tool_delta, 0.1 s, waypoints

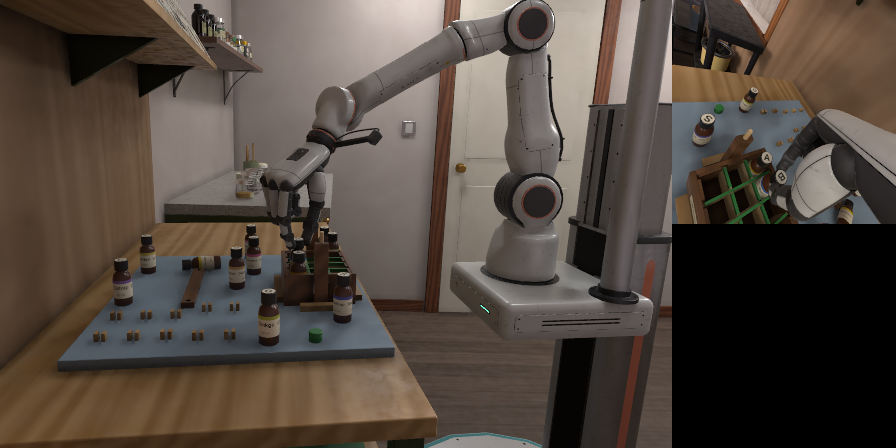R -72 231 942, 0 100 -1, -70 -1 -71, 8, tips 22 44 176, 23 83 178, 9 64 89, -14 61 80, -31 59 72. Base. Camera 365, 1 21 98, 100 -2 0

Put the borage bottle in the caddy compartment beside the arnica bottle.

R499500517501500500492t502517495i503483494m500500500r499500500l501500500 B500500500
